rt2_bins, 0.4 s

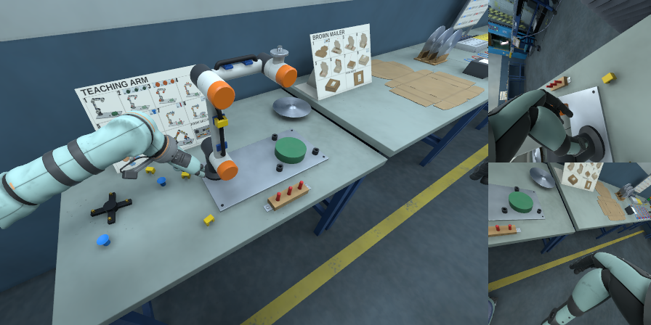R 337 -348 327, -28 19 -94, 78 -53 -34, 81, tips 13 -10 103, 18 89 104, 3 90 105. L 538 142 131, 48 9 -87, 20 96 20, 26, tips 13 -13 104, 13 -65 106, 5 -36 62. Base. Head 0 36. Camera 172 0 553, 69 0 -72, 0 -100 0

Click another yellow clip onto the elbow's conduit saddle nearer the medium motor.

0 128 128 128 128 128 128 0 128 128 128 128 128 128 128 128 128 141 147 100 123 175 100 174 128 128 128 128 128 128 128 128 128 128 128 128 128 128
